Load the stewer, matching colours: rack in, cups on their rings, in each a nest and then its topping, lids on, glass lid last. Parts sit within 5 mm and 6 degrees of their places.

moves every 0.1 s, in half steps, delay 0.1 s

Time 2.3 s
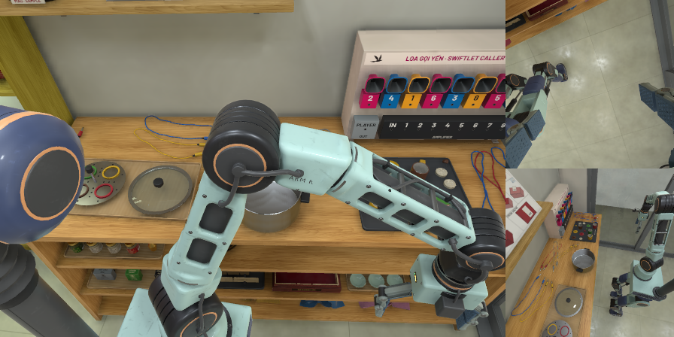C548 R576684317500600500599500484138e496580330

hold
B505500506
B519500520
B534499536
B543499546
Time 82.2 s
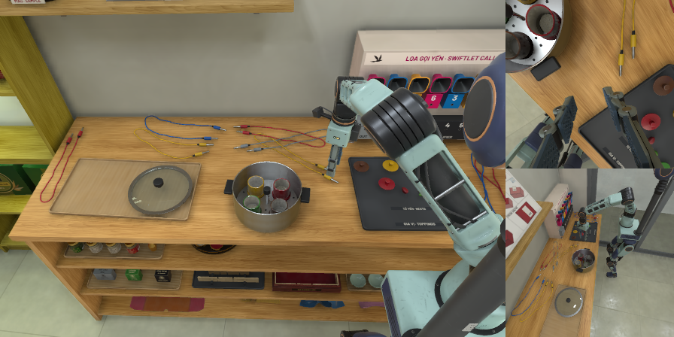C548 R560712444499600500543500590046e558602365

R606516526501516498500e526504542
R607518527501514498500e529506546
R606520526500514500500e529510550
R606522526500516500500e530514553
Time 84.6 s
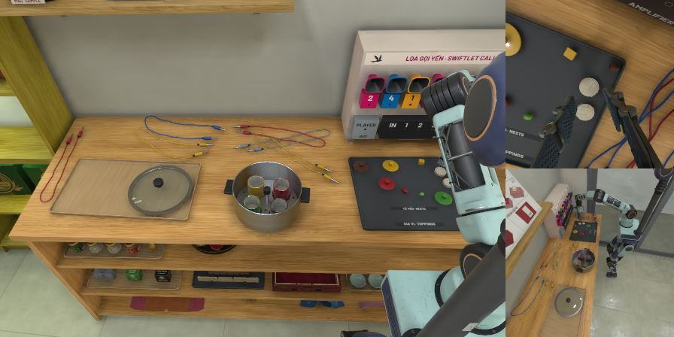C548 R662733471500600501582499558046e605627413

R499550502498490499500
R496556503500488500500e503532513
R497548501500492500500
R500532500
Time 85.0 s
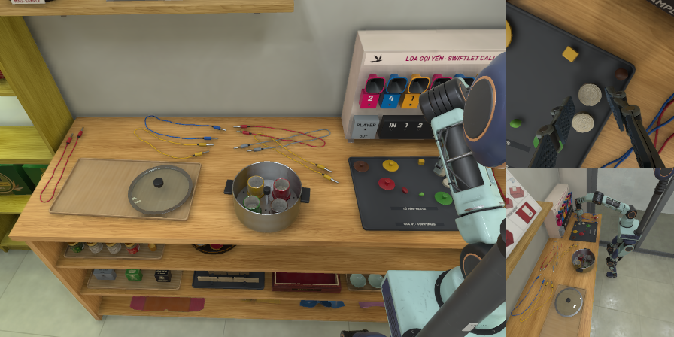C548 R661744471500600500577500564052e606632415

R500524500
R500520500
R500512500
hold
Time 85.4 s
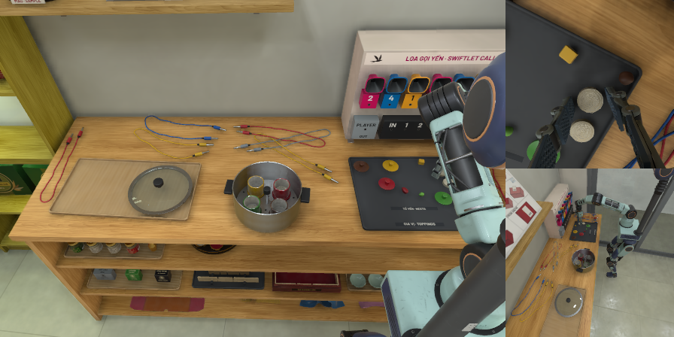C548 R661748471500600500577500564052e607635417

R500502500
hold
R500502500500500500486
R500500500
R502498501
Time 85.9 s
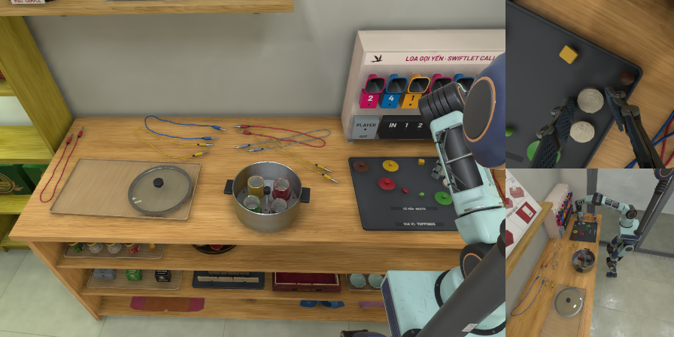C548 R661748471500600500577500564047e607635417

hold
R498496499
R492482498
R479466498
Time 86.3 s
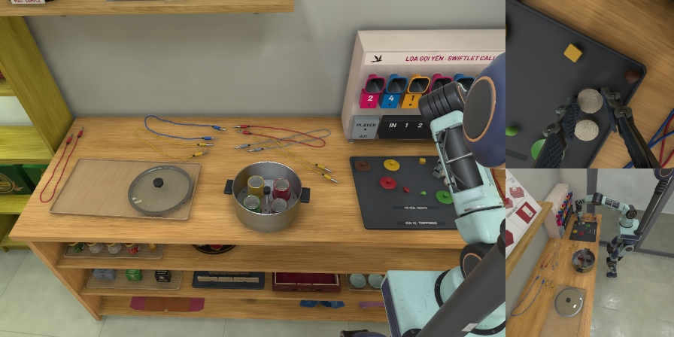C548 R661748471500600500577500564038e607635417

R452456494
R425456489e439460474
R405460488e427462468
R396468488e428466466
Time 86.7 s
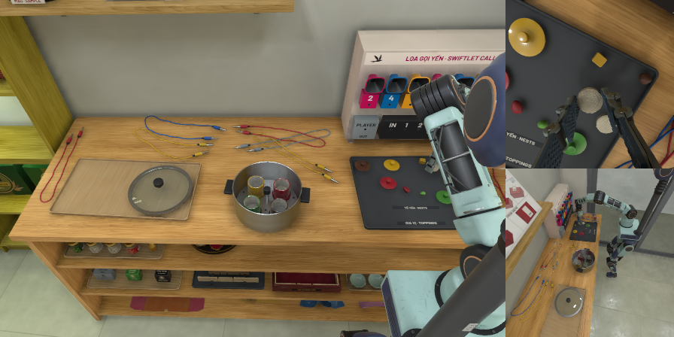C548 R649738469500600501577500564038e599627412

R394472488e431468463
R393474487e433472460
R395476486e438476458
R395478486499500502500e444478456
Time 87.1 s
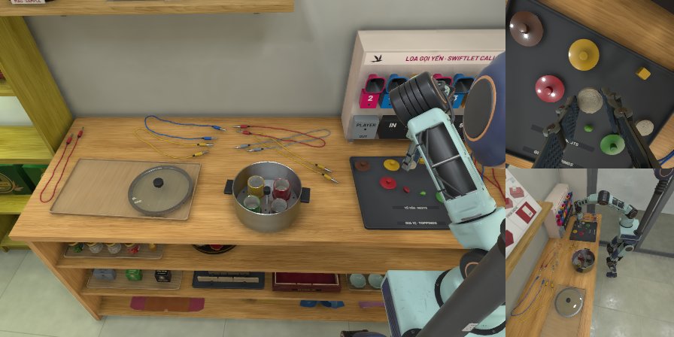C548 R626732466501600500577499564038e583620404

R393478487e445480454
R393476487e446484455
R394476488e451486455
R393478487e453488454
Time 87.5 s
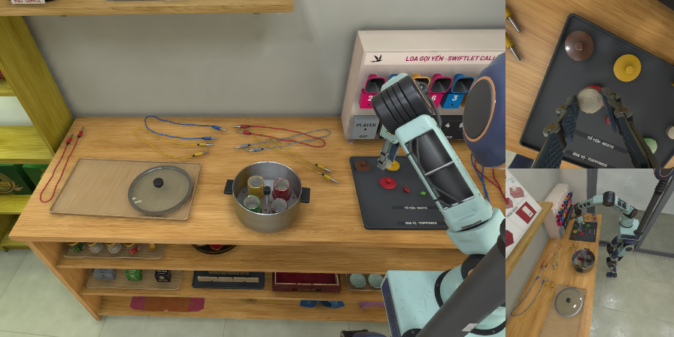C548 R603727463500600500577499564038e571616394

R394480488e457492456
R393482487e459494457
R393484487e460498460
R393484487e462502463
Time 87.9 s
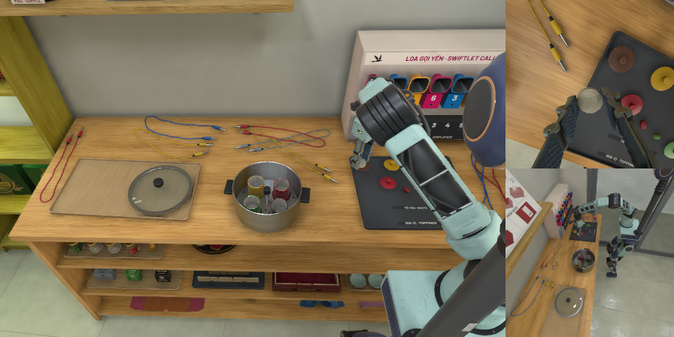C548 R580723460501600500577499564038e561614384

R393488487e464508464
R391490486e467512468
R390494488e468514470
R390496488501500503500e470516474
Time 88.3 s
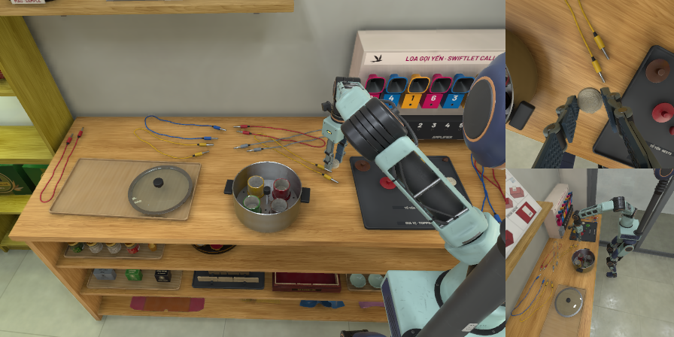C548 R557720457501600500577499564038e553615376

R393498487e470520479
R391498486e471524481
R391500486e473528487
R391502486e476532490
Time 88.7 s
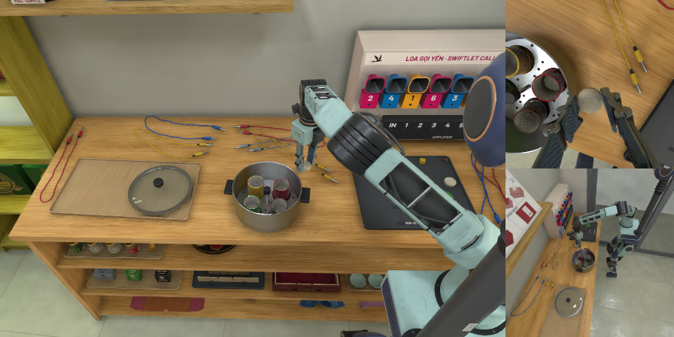C548 R533720454500600500577499564038e546620371

R391500486e478534496
R393500487e479538501
R395502486e480542504
R405502488
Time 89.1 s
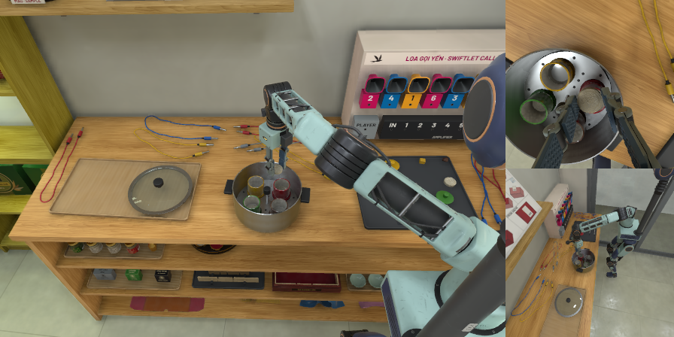C548 R510720450501600500577499564038e541628370

R428500491
R453500495
R477500497
hold
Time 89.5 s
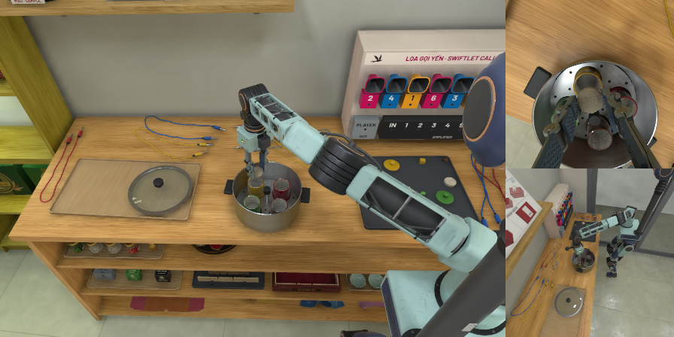C548 R496720448500600500577499564038e539635372

hold
hold
hold
R498520504
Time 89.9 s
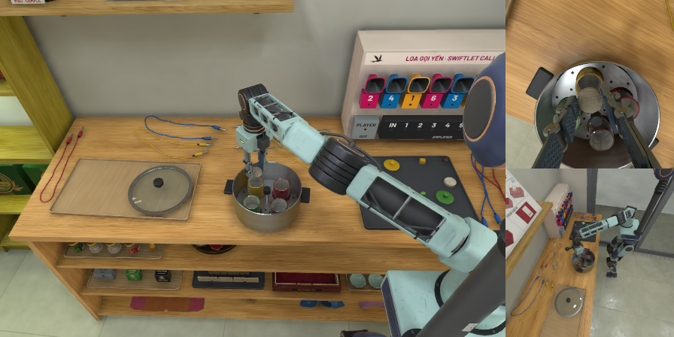C548 R496720448500600500577500564038e539636372

R497540505
R497546505
R498540504
R499528502
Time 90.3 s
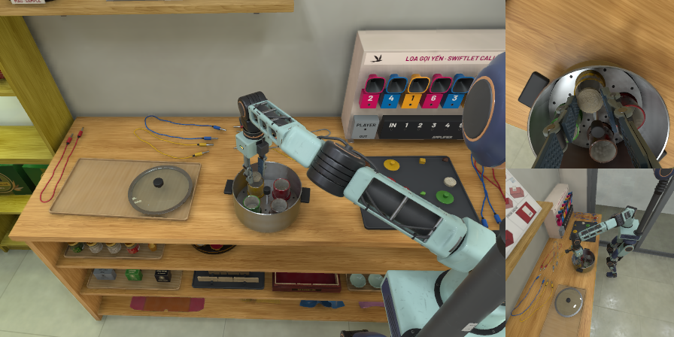C548 R496728449500600500577500564038e539639374

R499520502
R500512500
hold
hold
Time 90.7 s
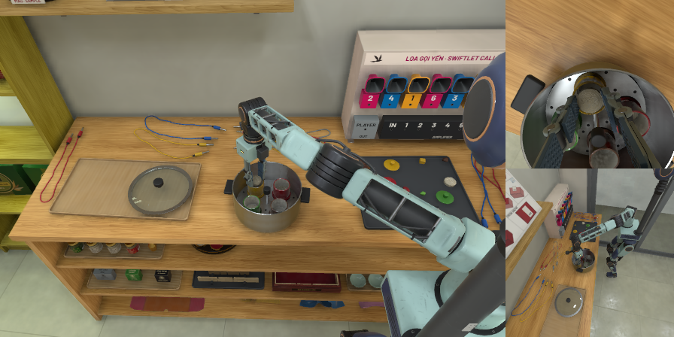C548 R495732449500600500577500564038e538641375

hold
hold
R500500500500500500508
hold
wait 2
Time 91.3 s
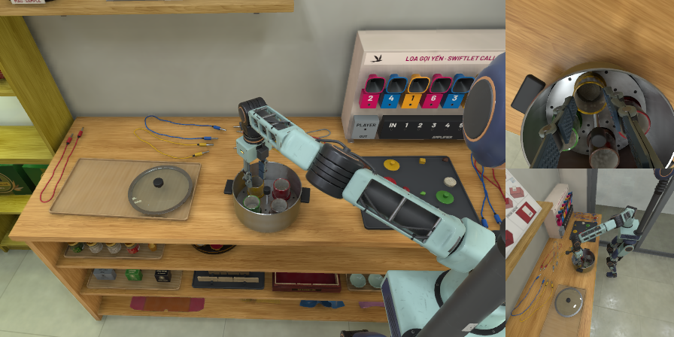C548 R495732449500600500577500564046e538641374

R500496500
R503480499
R511462501
R542450501500496500500e504458482
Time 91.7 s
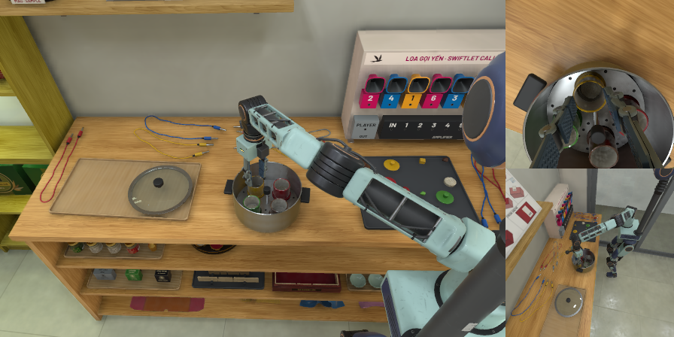C548 R496729449500600500577500564046e538640374

R574450504500494500500
R596464505500494500500
R606478504498492499500
R610490504499492497500e521452490
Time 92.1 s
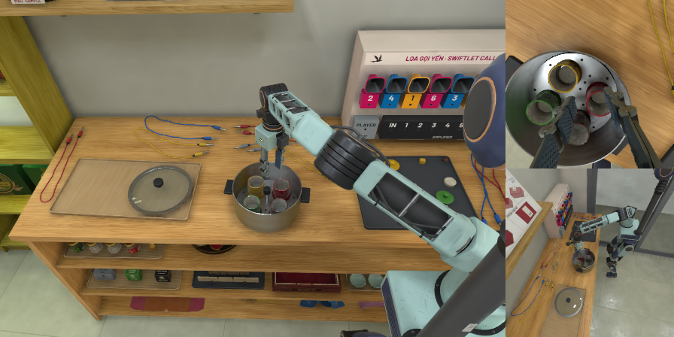C548 R512720450499600501574500567046e541628370

R612496504499492497500e521460495
R612500504499492497500e523464503
R614502505501492498500e527466509
R614504505501492498500e530468513
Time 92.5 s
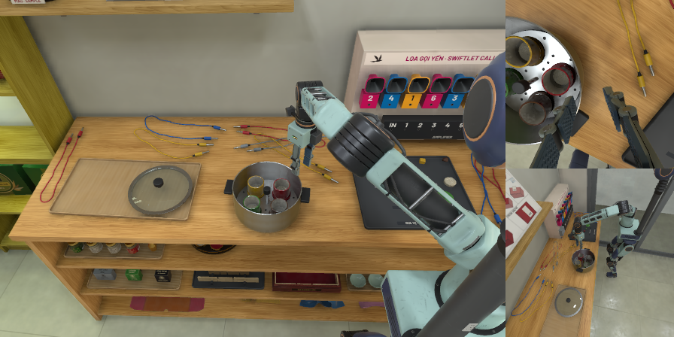C548 R536719451500600500569500572046e546618369

R614504505499492497500e533472519
R612506504498492499500e534478521
R609508505498492499500e533482523
R610508504501492498500e536482527
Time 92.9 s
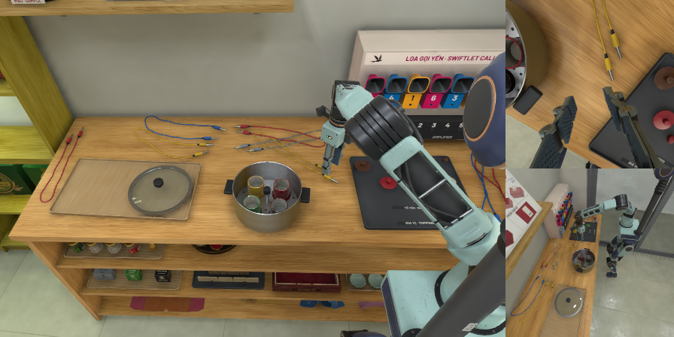C548 R560720452499600500565500576046e553612373

R611510506501492498500e537484530
R612512504499492497500e539490533
R612512504499492497500e542492537
R610512504501492498500e545494536
